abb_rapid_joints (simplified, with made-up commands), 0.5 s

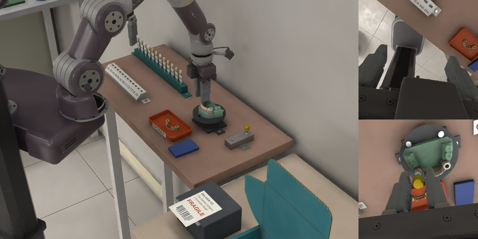R joints 22 35 19 95 0 31 -168, 440 -342 101, -1 0 -100, -55 -83 0, 25. L joints -36 28 3 93 0 56 36, 409 -62 254, 0 0 -100, 0 -100 0, 94. Torso joints 913. Base. Camera -865 -1059 1061, 69 43 -58, 50 -86 -4
T_ROB_R: MoveAbsJ [21.9,34.8,19.0,95.1,-0.2,31.5,-168.3], v10, fine, tool0;
T_ROB_R: g_MoveTo 24.9;
T_ROB_L: MoveAbsJ [-35.7,27.5,3.3,93.4,0.0,55.7,35.7], v10, fine, tool0;
T_ROB_L: g_MoveTo 94.0;
Set_torso [913.4];
Set_base [0.0,0.0,0.0];

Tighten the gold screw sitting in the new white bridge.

T_ROB_R: MoveAbsJ [22.0,34.7,19.2,95.1,0.2,31.4,-147.3], v10, fine, tool0;
T_ROB_R: g_MoveTo 5.1;
Set_base [-0.1,0.0,0.0];
